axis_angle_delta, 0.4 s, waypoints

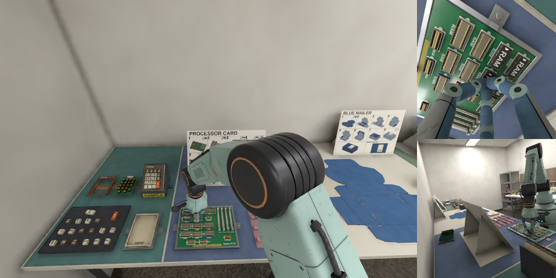R 437 242 36, -1 0 -100, 100 -2 -1, 0, tips 0 -8 147, 7 4 147, -6 4 148. Base. Camera 62 207 690, 83 -3 -56, -4 -100 0

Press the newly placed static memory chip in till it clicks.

position: -0.1 0.0 -1.1; thumb: 0.0 0.9 -0.4; index: -1.1 -0.6 -0.6; middle: 1.1 -0.7 -0.7
base: 0.0 0.0 0.0
